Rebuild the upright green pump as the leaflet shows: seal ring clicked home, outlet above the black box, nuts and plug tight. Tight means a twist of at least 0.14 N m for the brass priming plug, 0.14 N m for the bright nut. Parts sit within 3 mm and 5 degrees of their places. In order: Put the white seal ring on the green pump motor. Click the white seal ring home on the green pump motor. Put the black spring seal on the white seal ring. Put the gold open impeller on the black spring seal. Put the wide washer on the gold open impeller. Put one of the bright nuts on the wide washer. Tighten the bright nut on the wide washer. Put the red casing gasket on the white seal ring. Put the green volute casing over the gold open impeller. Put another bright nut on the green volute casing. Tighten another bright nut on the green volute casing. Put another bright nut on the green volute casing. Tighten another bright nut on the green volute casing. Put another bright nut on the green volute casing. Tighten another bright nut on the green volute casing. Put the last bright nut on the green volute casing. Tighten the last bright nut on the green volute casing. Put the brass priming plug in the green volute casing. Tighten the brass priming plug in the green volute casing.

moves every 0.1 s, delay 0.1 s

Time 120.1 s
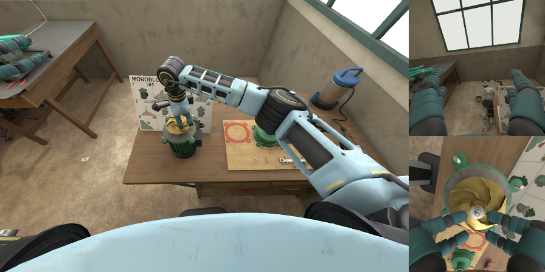C557 R479611339500600499464501593026t519479609i519521609m481521609r481479609e549562307 L388535331489507599599514510112t519566631i519434631m481434631r481566631e389590229

R506485501500503500500t500502499i500497499m500497499r500503499
R512472503500508500500t500508495i500489493m500488493r500511493
R523467508500518500500t500503498i500496498m500496498r500505498
R534471513500527500500t500508495i500488492m500488492r500512492e522494504
R544479518500535500500t500501501i500499501m500499501r500501501
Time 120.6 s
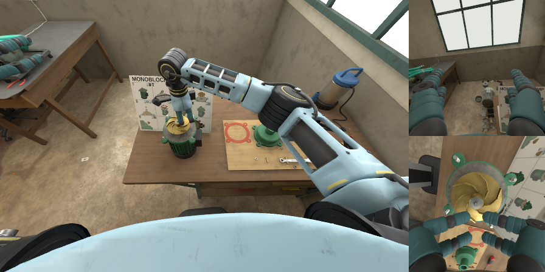C557 R482605341500600499471501596014t519484607i519515606m481514606r481486606e551560308 L388535331489507599599514510112t519566631i519434631m481434631r481566631e389590229

R551485521500540500500t500505498i500493497m500493497r500507497e536496502
R554491522500543499500t500498503i500505506m500506506r500494506e538492501
R555494521500544499500m500506505r500494505
R555498520500544499500
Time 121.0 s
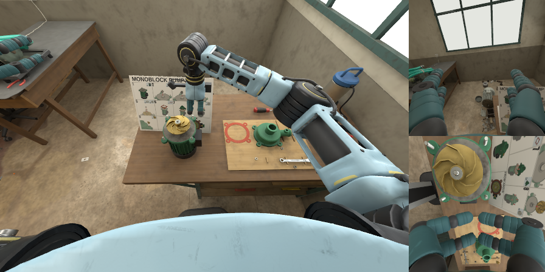C557 R499599348500600499517501599008t519486607i519511606m481511606r481489606e565558309 L388535331489507599599514510112t519566631i519434631m481434631r481566631e388590229

R556500520500544499500
R556503519500544499500t500499500
R556505518500544500500i500501500
R557506518500544500500
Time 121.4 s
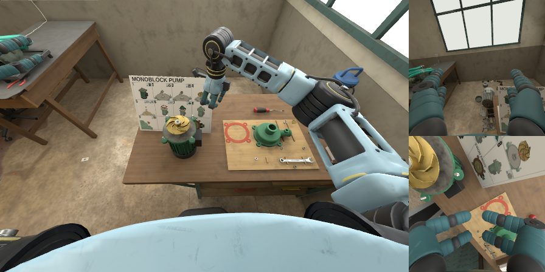C557 R516599354500600499561501579015t519484609i519515609m481516609r481484609e576558307 L388535331489507599599514510112t519566631i519434631m481434631r481566631e388590229

R557508517500544500500
R557509517500544499500
R557510516500544499500
R557510516500544499500
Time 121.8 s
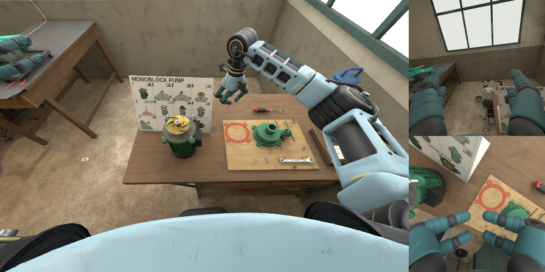C557 R533602360499600499591501541016t519484609i519516609m481516609r481484609e586560304 L388535331489507599599514510112t519566631i519434631m481434631r481566631e388590229

R556511516500544499500
R556511516500544499500
R556511516501544499500
R556511515501544499500
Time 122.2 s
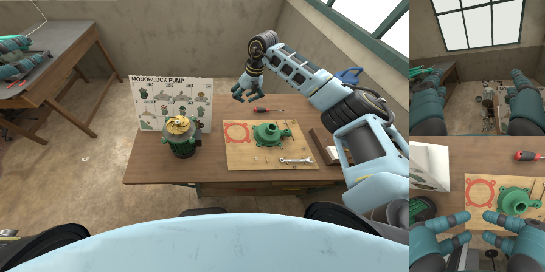C557 R551606365500600499600500494016t519484609i519516609m481516609r481484609e592560301 L388535331489507599599514510112t519566631i519434631m481434631r481566631e388590229

R556512512501544499500
R555513508500544499500
R554514504500544500500
R553516499500544500500
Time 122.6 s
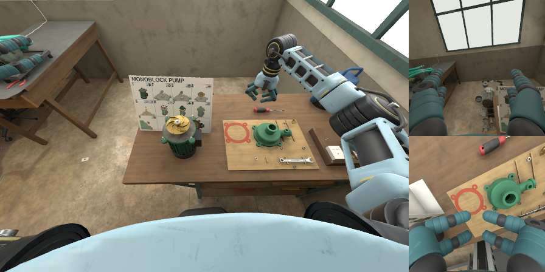C557 R566609369500600499589500454016t519484609i519516609m481516609r481484609e595561299 L388535331489507599599514510112t519566631i519434631m481434631r481566631e388590229

R552517495501544499500
R551519490501544499500
R550520486500544499500
R549521481500544500500
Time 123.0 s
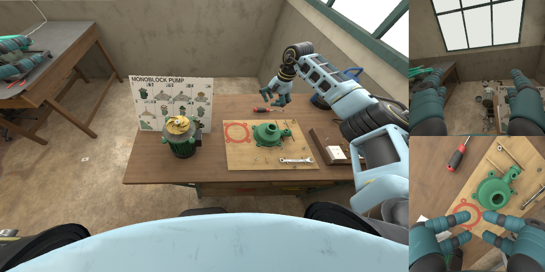C557 R582614368500600500557500418016t519484609i519516609m481516609r481484609e601562294 L388535331489507599599514510112t519566631i519434631m481434631r481566631e388590228

R549522478500544500500
R548523475500544500500
R547524473500544499500e521509472
R547524472500544499500
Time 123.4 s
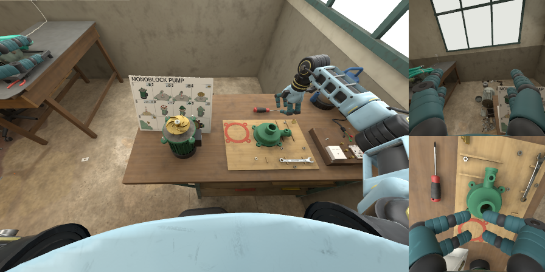C557 R599623361499600500506500400016t519484609i519516609m481516609r481484609e610565284 L388535331489507599599514510112t519566631i519434631m481434631r481566631e388590229

R547524472500544499500
R547524472500544500500
R546524472500544500500
R546524472500544500500
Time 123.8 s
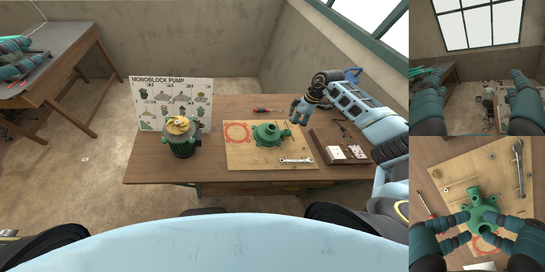C557 R612630354500600500464500407016t519484609i519516609m481516609r481484609e615566278 L388535331489507599599514510112t519566631i519434631m481434631r481566631e388591229

R544525473500544500500
R542527474500544500500
R538529476500544500500
R534532479500543499500
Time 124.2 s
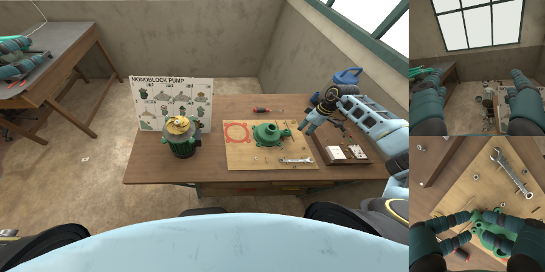C557 R628639345499600500421499439016t519484609i519516609m481516609r481484609e619567270 L388535331489507599599514510112t519566631i519434631m481434631r481566631e388591229

R527535483500542499500
R519536488500538499500
R512534492500533500500
R506529495500526500500
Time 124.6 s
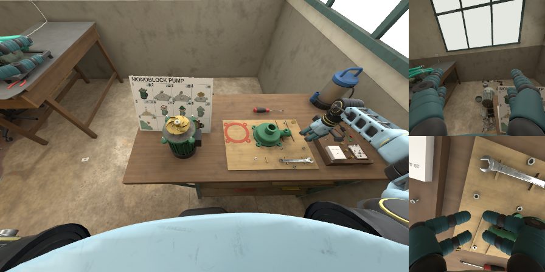C557 R636649340500600500403500475016t519484609i519516609m481516609r481484609e618569270 L388535331489507599599514510112t519566631i519434631m481434631r481566631e388591229

R502524497500520500500
R500515498500513499500
hold
hold
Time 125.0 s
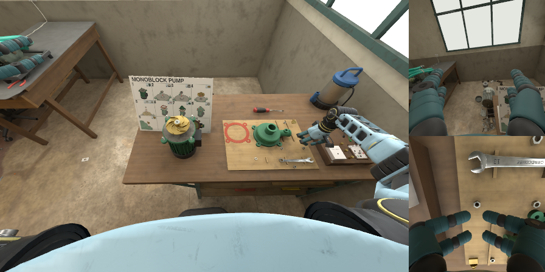C557 R637658339499600500400499501016t519484609i519516609m481516609r481484609e616573272 L388535331489507599599514510112t519566631i519434631m481434631r481566631e388590229

R500500499
hold
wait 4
R498499499
hold
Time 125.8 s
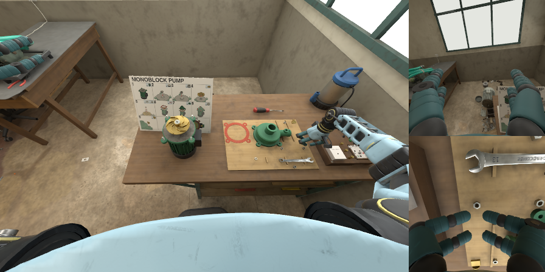C557 R637658339500600500400500502016t519484609i519516609m481516609r481484609e616573272 L388535331489507599599514510112t519566631i519434631m481434631r481566631e388590229

hold
hold
R499507499500498500500
R499516500
R499520500500498500500
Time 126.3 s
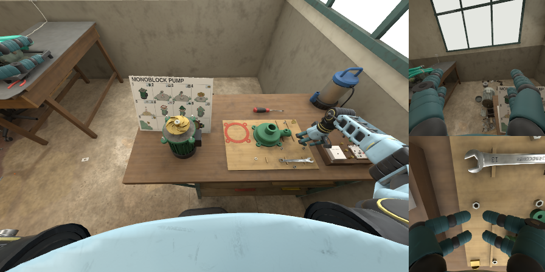C557 R637658339500600500400500502016t519484609i519516609m481516609r481484609e615574272 L388535331489507599599514510112t519566631i519434631m481434631r481566631e388591229

R499519500
R499515499
R499511499
hold
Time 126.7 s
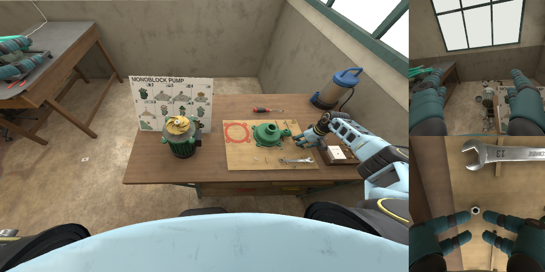C557 R637665339500600500400500500016t519484609i519516609m481516609r481484609e612577274 L388535331489507599599514510112t519566631i519434631m481434631r481566631e388590229

R500503499
hold
Rt500505500i500495500m500495500r500505500
hold
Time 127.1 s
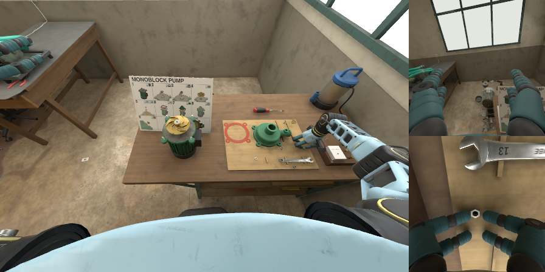C557 R637666339500600500400500500015t519484609i519516609m481516609r481484609e611578275 L388535331489507599599514510112t519566631i519434631m481434631r481566631e388590229

Rt500505500i500495500m500495500r500505500
Rt500505500i500495500m500495500r500505500
Rt500499500i500500499m500495500r500505500
Rm500495500r500505500
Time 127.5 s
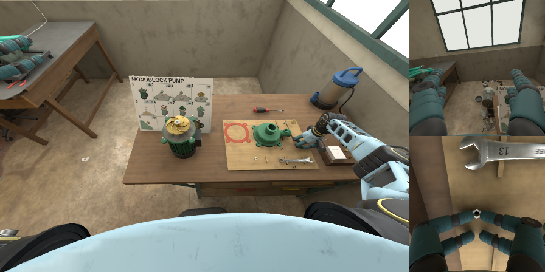C557 R637666339500600500400500500006t519489610i519512610m481510609r481490609e611578275 L388535331489507599599514510112t519566631i519434631m481434631r481566631e388591229

Rt500500499i500499499
Rt500504498i500496498m500499498r500501498
Rt500505498i500495498m500498497r500502497
hold
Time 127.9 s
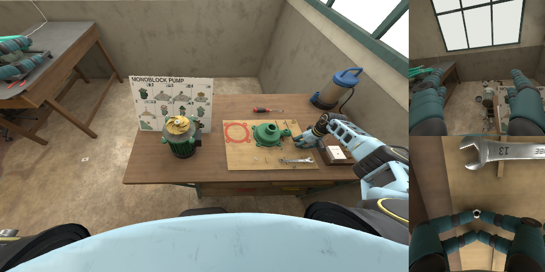C557 R637666339500600500400500500005t519490608i519511609m481507609r481493609e611578275 L388535331489507599599514510112t519566631i519434631m481434631r481566631e388590229

hold
Ri500496498
R499499499
hold
hold
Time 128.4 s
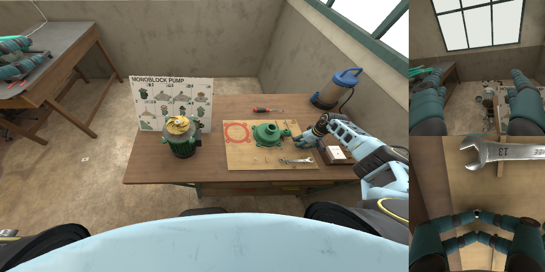C557 R637666339500600500400500500003t519490608i519510608m481507608r481493608e611578275 L388535331489507599599514510112t519566631i519434631m481434631r481566631e388590229

R500499499
R500498499
R500494499
R500491499
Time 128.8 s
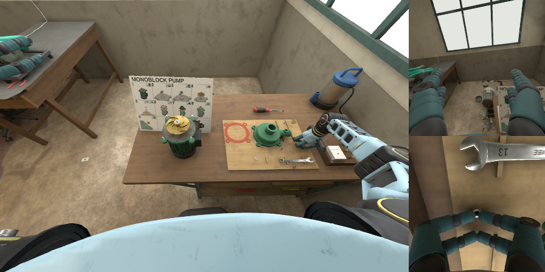C557 R637666339500600500400500500003t519490608i519510608m481507608r481493608e612578275 L388535331489507599599514510112t519566631i519434631m481434631r481566631e388590229

R500487499
R499485499
R500484499
R499485499
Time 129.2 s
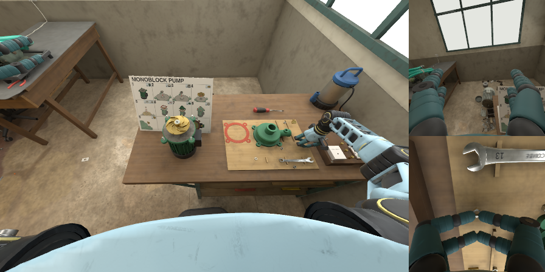C557 R637662339500600500400500500003t519490608i519510608m481507608r481493608e613576273 L388535331489507599599514510112t519566631i519434631m481434631r481566631e388590229

R500489499
hold
hold
hold
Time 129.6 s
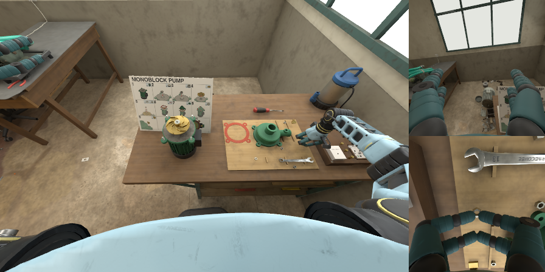C557 R637659339500600500400500500003t519490608i519510608m481507608r481493608e615574272 L388535331489507599599514510112t519566631i519434631m481434631r481566631e388590229

hold
R500491499500496500500
R499481500500492500500
R495468502500486500500
R489459505500481500500
